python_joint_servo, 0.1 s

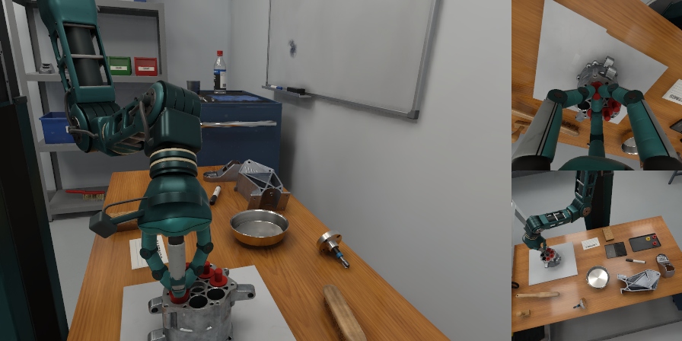R joints 53 13 99 -21 -78 -148, 302 -365 131, 0 0 -100, -5 100 0, 6, tips 0 -12 151, 10 6 151, -9 5 151. Torso joints 708. Base. Camera 332 -762 427, 18 93 -31, 98 -17 3
arm.servo_j([0.931, 0.226, 1.724, -0.375, -1.357, -2.589])
arm.gripper.move(0.006)
arm.move_thumb(0.000, -0.012, 0.151)
arm.move_index(0.010, 0.006, 0.151)
arm.move_middle(-0.009, 0.005, 0.151)
torso.move(0.708)
base.move(0.000, 0.000, 0.000)

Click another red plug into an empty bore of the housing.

arm.servo_j([0.931, 0.221, 1.707, -0.377, -1.336, -2.580])
arm.gripper.move(0.023)
arm.move_thumb(0.000, 0.013, 0.136)
arm.move_index(-0.019, -0.013, 0.126)
arm.move_middle(0.019, -0.012, 0.128)
